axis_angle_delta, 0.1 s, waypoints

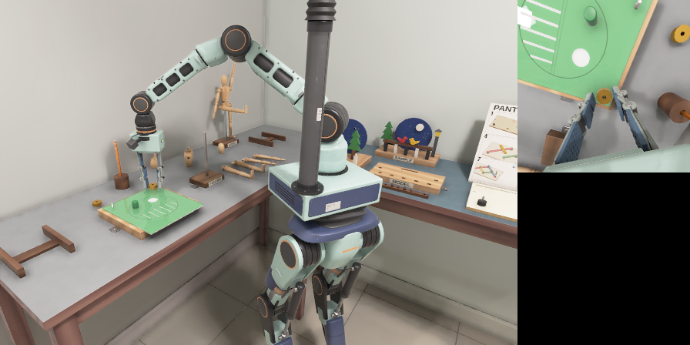R 352 490 940, 0 0 -100, 45 89 0, 38. Base. Camera -760 610 1438, 83 -40 -40, -43 -90 1

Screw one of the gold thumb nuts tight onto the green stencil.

position: 0.0 0.0 0.0; rotation: 0.00 0.00 1.00 37.4
base: 0.0 0.0 0.0
